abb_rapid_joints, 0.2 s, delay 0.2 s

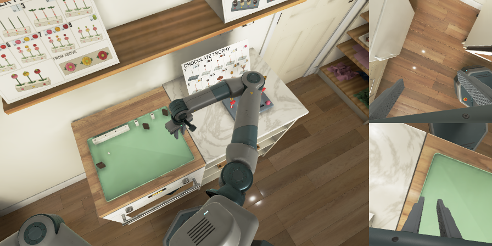R joints 89 78 -91 135 -92 87 78, 411 -384 979, 2 1 -100, 35 94 2, 30. L joints 99 -7 90 91 81 91 95, 560 554 1071, 0 0 -100, 0 -100 0, 128. Torso joints 734. Base. Camera 119 8 2063, 25 -38 -89, -85 -52 -2
T_ROB_R: MoveAbsJ [89.0,78.0,-90.7,135.1,-92.2,87.5,77.7], vmax, fine, tool0;
T_ROB_R: g_MoveTo 29.9;
T_ROB_L: MoveAbsJ [99.4,-6.6,89.6,91.4,80.7,91.1,95.0], vmax, fine, tool0;
T_ROB_L: g_MoveTo 128.0;
Set_torso [733.6];
Set_base [0.0,0.0,0.0];

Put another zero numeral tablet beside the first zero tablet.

T_ROB_R: MoveAbsJ [90.9,61.4,-93.1,128.3,-91.2,91.2,68.5], vmax, fine, tool0;
T_ROB_L: MoveAbsJ [99.5,-6.6,89.7,91.5,80.6,91.1,95.0], vmax, fine, tool0;
Set_base [0.1,0.0,0.0];
